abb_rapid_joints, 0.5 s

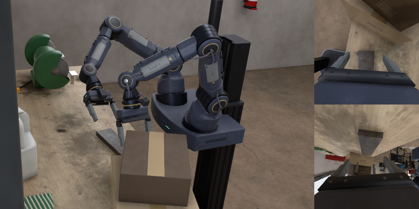R joints 10 56 37 89 11 41 74, 487 89 89, -12 83 -55, -94 -27 -20, 102. L joints 4 26 10 103 -51 70 130, 443 301 94, -4 38 -92, 99 13 2, 101. Torso joints 536. Camera 975 1469 851, -42 -80 -43, -90 42 9
T_ROB_R: MoveAbsJ [10.3,55.6,36.9,89.0,11.0,41.2,73.8], vmax, fine, tool0;
T_ROB_R: g_MoveTo 101.7;
T_ROB_L: MoveAbsJ [4.1,25.6,10.2,102.9,-50.6,69.6,129.9], vmax, fine, tool0;
T_ROB_L: g_MoveTo 101.4;
Set_torso [535.6];

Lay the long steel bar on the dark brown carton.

T_ROB_R: MoveAbsJ [9.9,58.4,32.3,88.7,13.7,41.7,80.1], vmax, fine, tool0;
T_ROB_L: MoveAbsJ [3.0,32.1,7.7,103.0,-52.8,67.2,136.6], vmax, fine, tool0;
